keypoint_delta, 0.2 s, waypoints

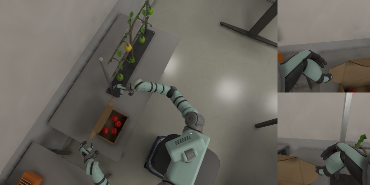R -158 1339 437, -54 68 -50, -76 -13 63, 30, tips 13 18 104, 18 61 105, 4 61 106. L -323 1340 89, 16 74 65, 97 1 -25, 30, tips 13 -18 104, 17 -60 105, 3 -61 105. Base. Camera 1576, 1 95 32, 100 -1 0

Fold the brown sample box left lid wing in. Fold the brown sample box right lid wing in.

R483500507510502498512512501t500500500i500500500m500500500 L482507504500496508490495507t500500500i500500500 B500500500
